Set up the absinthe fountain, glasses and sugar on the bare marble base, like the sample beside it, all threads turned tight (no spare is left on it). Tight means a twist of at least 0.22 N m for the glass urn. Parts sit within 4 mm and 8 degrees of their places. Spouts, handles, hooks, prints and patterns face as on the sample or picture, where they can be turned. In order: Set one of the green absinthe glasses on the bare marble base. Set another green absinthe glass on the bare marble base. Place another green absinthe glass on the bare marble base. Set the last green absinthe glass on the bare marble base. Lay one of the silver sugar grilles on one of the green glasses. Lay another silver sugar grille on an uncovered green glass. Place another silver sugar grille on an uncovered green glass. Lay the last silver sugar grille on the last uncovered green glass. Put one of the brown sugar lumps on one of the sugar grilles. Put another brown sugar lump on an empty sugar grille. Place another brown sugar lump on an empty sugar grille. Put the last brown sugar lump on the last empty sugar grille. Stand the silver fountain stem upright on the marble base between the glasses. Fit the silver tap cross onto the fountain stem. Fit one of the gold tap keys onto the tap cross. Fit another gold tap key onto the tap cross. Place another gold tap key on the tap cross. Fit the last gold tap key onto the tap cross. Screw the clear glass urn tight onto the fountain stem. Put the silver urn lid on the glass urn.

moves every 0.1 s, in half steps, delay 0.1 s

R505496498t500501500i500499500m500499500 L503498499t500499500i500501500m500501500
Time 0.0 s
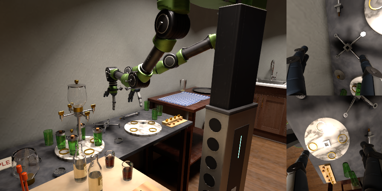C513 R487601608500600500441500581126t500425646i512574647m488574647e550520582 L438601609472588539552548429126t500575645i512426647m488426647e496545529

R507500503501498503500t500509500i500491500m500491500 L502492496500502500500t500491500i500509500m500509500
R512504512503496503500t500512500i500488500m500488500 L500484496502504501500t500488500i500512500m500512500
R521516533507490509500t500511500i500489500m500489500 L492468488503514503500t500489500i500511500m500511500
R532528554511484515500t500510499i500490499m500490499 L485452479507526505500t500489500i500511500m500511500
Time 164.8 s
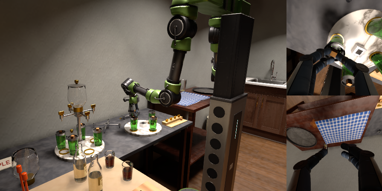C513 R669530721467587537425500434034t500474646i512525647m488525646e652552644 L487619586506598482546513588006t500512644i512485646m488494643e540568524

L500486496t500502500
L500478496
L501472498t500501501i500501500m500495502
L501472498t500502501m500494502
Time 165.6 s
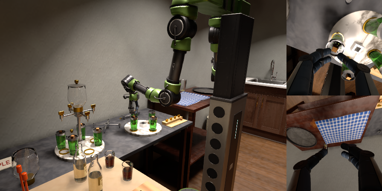C513 R669529721467587537425500434034t500474646i512525647m488525646e652552644 L487614586506598482545513588015t500517645i512484646m488485646e540568524

Li500499500
hold
hold
L507496503t500509500i500492500m500491500
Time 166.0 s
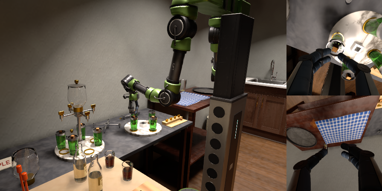C513 R669529721467587537425500434034t500474646i512525647m488525646e652552644 L487614586506598482546513588016t500517645i512483647m488484646e540568524

L520492510t500513500i500487500m500486500
L540488523502502501500
L563484537
L586486553503504503500
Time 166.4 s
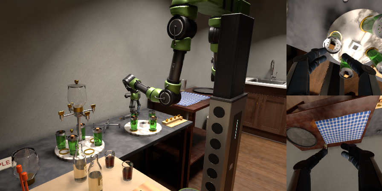C513 R669529721467587537425500434034t500474646i512525647m488525646e652552644 L490613589506598483546513588040t500529645i512472647m488472646e541568524

L603488564t500501500
L613492573506504502500
L616494574
L618500575506504500500
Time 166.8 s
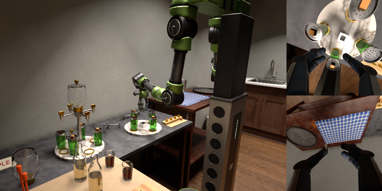C513 R669530721467587537425500434034t500474646i512525647m488525646e652552644 L506611599503599484547513587043t500530645i512470647m488470646e544569523

L618502575506502502500
L618506575507502503500
L618508575507502503500
L618510575506504500500
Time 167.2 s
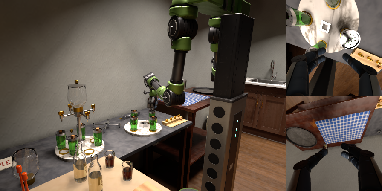C513 R669529721467587537425500434034t500474646i512525647m488525646e652552644 L525611612501599486548511587043t500530645i512470647m488470646e547569525

L618512575506504500500
L618514575506504500500
L619518573506504502500
L616522574506502502500
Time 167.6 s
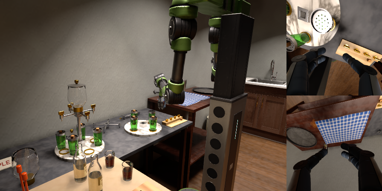C513 R669530721467587537425500434034t500474646i512525647m488525646e652552644 L544614624500599489550510586043t500530645i512470647m488470646e548568530

L617526572506502502500
L615532573506502500500
L614536571508504501500
L610544569
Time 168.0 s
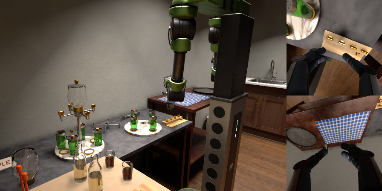C513 R669530721467587537425500434034t500474646i512525647m488525646e652552644 L562618637498600491551508585043t500530645i512470647m488470646e551566539

L607552566506504500500
L596562561506502502500
L586570553
L567574541504502502500
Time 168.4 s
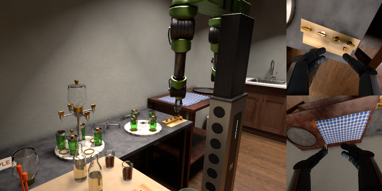C513 R669530721467587537425500434034t500474646i512525647m488525646e652552644 L579627648497600494553507585043t500530645i512470647m488470646e556563550

L551572530504502500500
L532558517
L516540509
L506522500
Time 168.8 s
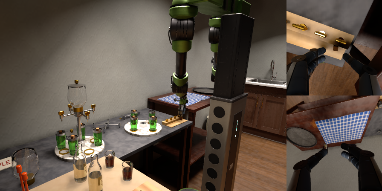C513 R669530721467587537425500434034t500474646i512525647m488525646e652552644 L587638653497600495553506584043t500530645i512470647m488470646e560558559

L503510499
hold
hold
hold
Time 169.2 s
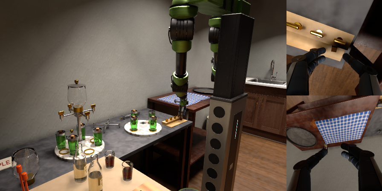C513 R669529721467587537425500434034t500474646i512525647m488525646e652552644 L588640653497600496553505584043t500530645i512470647m488470646e561557561

hold
L499506497t500492500i500508500m500508500
L499514497t500488500i500512500m500511500
L499522497500498500500t500488500i500512500m500511500
L499528497t500488500i500512500m500511500
L499526497t500495500i500505500m500510500
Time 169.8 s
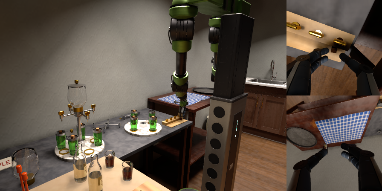C513 R669529721467587537425500434034t500474646i512525647m488525646e652552644 L588642653497600495553505584027t500522646i512478647m488478646e561557561

L499522497t500495500i500505500m500504500
Lt500499500i500501500
Lt500495498i500504498m500501499
L502502496t500493497i500507497m500503498
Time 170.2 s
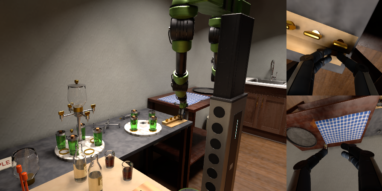C513 R669529721467587537425500434034t500474646i512525647m488525646e652552644 L587646654497600495553505585011t500514646i512485647m488487646e562555563

Lt500493497m500504499
Lt500493498i500508498m500504499
Lt500493497i500509497m500503499
Lt500492497i500510497m500503499
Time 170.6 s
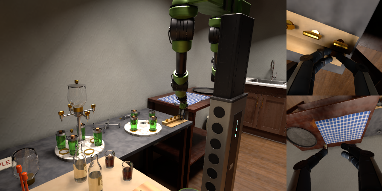C513 R669529721467587537425500434034t500474646i512525647m488525646e652552644 L587647653497600495553505585007t500512645i512486646m488489645e562555563

Lt500492497i500511496m500503499
hold
hold
hold
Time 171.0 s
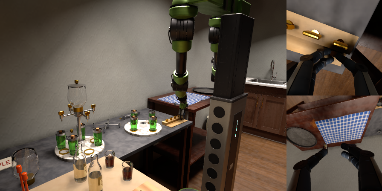C513 R669530721467587537425500434034t500474646i512525647m488525646e652552644 L588647653497600495553505585004t500511644i512485647m488493644e562555563

hold
L499494497
L498486495
L496470490
L490454478
L476440458502498501500
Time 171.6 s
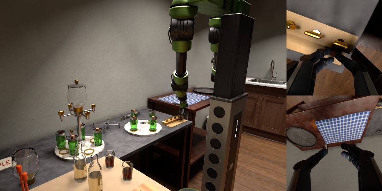C513 R669530721467587537425500434034t500474646i512525647m488525646e652552644 L587645653497600495553505585004t500511644i512485647m488494644e561556562

L464432435500496500500
L451430415500494500500
L439432401500492500500
L428434397500490500500
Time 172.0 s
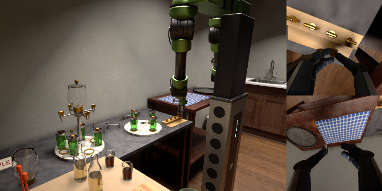C513 R669530721467587537425500434034t500474646i512525647m488525646e652552644 L583635645497600496551505586004t500511644i512485647m488494644e558563549

L419438397499490502500
L408440408499490502500
L400442417497490501500
L389444432498490499500i500512495
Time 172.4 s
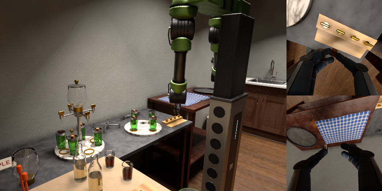C513 R669529720467587537425500434034t500474646i512525647m488525646e652552644 L572626631497600496547505588004t500511644i512485647m488494644e552568530

L381446447498490499500
L372452464499492502500
L368458480499492502500
L363466495499492502500
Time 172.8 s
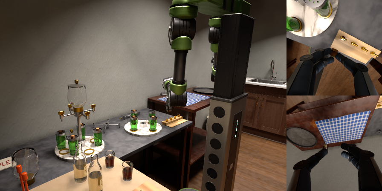C513 R669529721467587537425500434034t500474646i512525647m488525646e652552644 L552616620498600496542505591004t500511644i512485647m488494644e550569521

L368476506499490502500
L379490510499492502500
L398504512499494502500
L427512509500496500500
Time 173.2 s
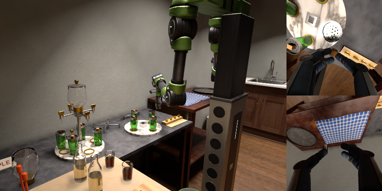C513 R669529721467587537425500434034t500474646i512525647m488525646e652552644 L534612621498600495538505592004t500511644i512485647m488494644e548569525

L452512506
L476508501
hold
hold
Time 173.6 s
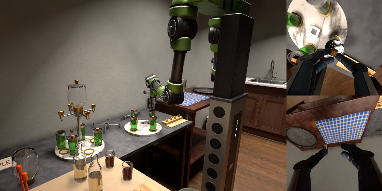C513 R669530721467587537425500434034t500474646i512525647m488525646e652552644 L522614622498600495536505593004t500511644i512485647m488494644e546568528

hold
L501500498
hold
L501500498502502501500
L502502496502506501500t500494498i500513495
L502504496504510502500
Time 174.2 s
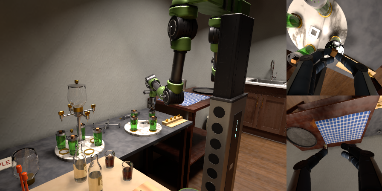C513 R669530721467587537425500434034t500474646i512525647m488525646e652552644 L521615623498600495536505593004t500511644i512485647m488494644e546568528

L502506494504514500500
L502508496504512500500
L502510496
L500512496500504500500
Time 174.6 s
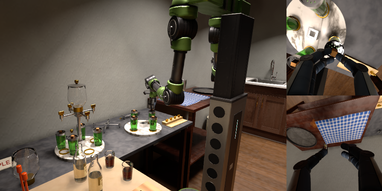C513 R669529721467587537425500434034t500474646i512525647m488525646e652552644 L521615622497600497542503591005t500511645i512486647m488494644e546568527

L502512496
L501512498
L501512498
L499512497
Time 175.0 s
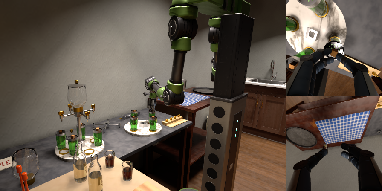C513 R669530721467587537425500434034t500474646i512525647m488525646e652552644 L521618622497600497543504590005t500511645i512486647m488494644e546568527

L499512497
L499510497
hold
hold
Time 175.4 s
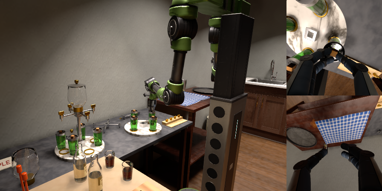C513 R669529721467587537425500434034t500474646i512525647m488525646e652552644 L521620622497600497543503590005t500512645i512486646m488494644e546568527

L502502496
hold
L499500497
L499498497
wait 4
L502500496i500512496
Lt500497499i500506498
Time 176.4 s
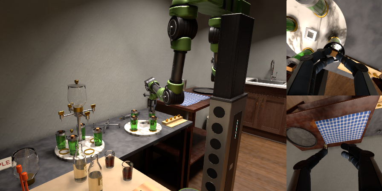C513 R669530721467587537425500434034t500474646i512525647m488525646e652552644 L521620622497600497543504590005t500512645i512486646m488494644e546568527

L502498496t500501500i500499500
Lt500502500i500498500m500498500
L500496496t500503500i500497500m500497500
L499490497m500496500
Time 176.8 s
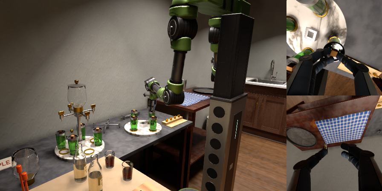C513 R669529721467587537425500434034t500474646i512525647m488525646e652552644 L521619622497600497543504590008t500514645i512484647m488493644e546568527

L499484497
L501478498t500502500i500501500m500496501
L501472498t500502500m500495502
L501472498m500495502
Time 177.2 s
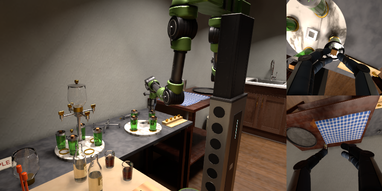C513 R669529721467587537425500434034t500474646i512525647m488525646e652552644 L521617622497600497543504590013t500516645i512483647m488489644e546568527

L499476497m500496502
hold
L499492497
hold
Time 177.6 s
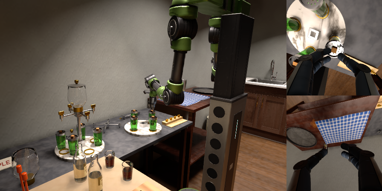C513 R669530721467587537425500434034t500474646i512525647m488525646e652552644 L521614622497600497543503590016t500517645i512484647m488484646e546568528

hold
hold
L496494500502504505500t500509500i500491500m500491500
L490490504502510510500t500515500i500486500m500485500
L479484513504520521500t500513500m500487500
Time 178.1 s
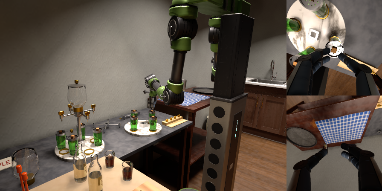C513 R669529721467587537425500434034t500474646i512525647m488525646e652552644 L521613623496600498544504590024t500522645i512480647m488480647e546568528

L469482522506532533500
L459480531508544544500
L453482539510554554500
L453484545509560558500
